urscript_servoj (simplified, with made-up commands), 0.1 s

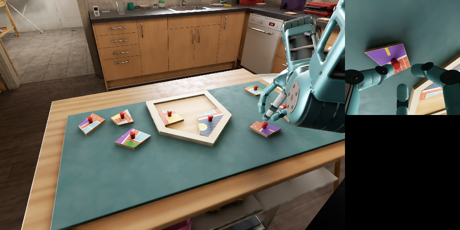R joints 42 6 102 -21 -105 -107, 320 -206 74, 15 31 -94, 51 79 34, 30, tips 0 -23 153, 21 12 152, -20 11 152. Torso joints 830. Base. Camera -10 289 436, 74 -35 -58, -44 -90 -1
servoj([0.7391, 0.0964, 1.7847, -0.3668, -1.8338, -1.8659])
rq_move(203)
set_thumb([0.000, -0.023, 0.153])
set_index([0.021, 0.012, 0.152])
set_middle([-0.020, 0.011, 0.152])
set_torso([0.830])
set_base([0.000, 0.000, 0.0000])

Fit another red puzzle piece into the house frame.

servoj([0.7394, 0.0956, 1.7778, -0.3660, -1.8265, -1.8631])
rq_move(204)
set_index([0.020, 0.012, 0.152])
set_middle([-0.020, 0.011, 0.153])
set_base([0.000, 0.000, -0.0004])
